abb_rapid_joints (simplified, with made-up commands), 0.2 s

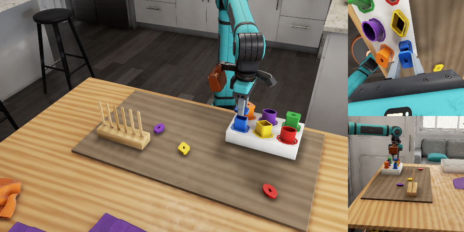R joints -37 -11 105 0 86 114, 447 285 1012, 0 0 -100, 98 21 0, 29. Camera 1287 686 1652, -62 -52 -59, -62 78 -4
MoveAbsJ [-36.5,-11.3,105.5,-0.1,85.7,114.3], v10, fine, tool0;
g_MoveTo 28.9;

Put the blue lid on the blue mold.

MoveAbsJ [-36.6,-11.3,105.7,-0.1,85.4,114.4], v10, fine, tool0;
g_MoveTo 0.4;
